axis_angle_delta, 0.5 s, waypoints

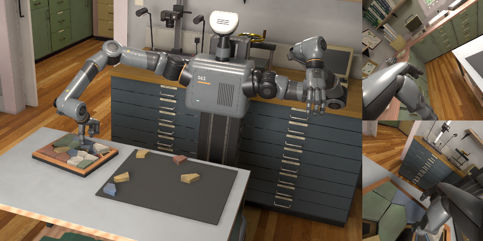R 389 -503 56, -2 -1 -100, -99 12 1, 40, tips 17 8 124, 27 85 125, 6 45 71, -13 41 63. L 371 401 384, 0 0 -100, -96 -29 0, 96, tips 17 13 122, 29 -106 123, 6 -107 125, -18 -107 121. Base. Camera 1947 373 990, -87 -25 -42, -30 95 6

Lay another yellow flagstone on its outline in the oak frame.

right position: 0.0 0.0 1.6; gripper: 3.9; thumb: 0.0 0.1 0.0; index: 0.0 -0.1 0.0; middle: 0.0 -0.1 0.3; ring: 0.0 -0.1 0.4
left position: 0.0 0.0 0.0
base: 0.0 0.0 0.0
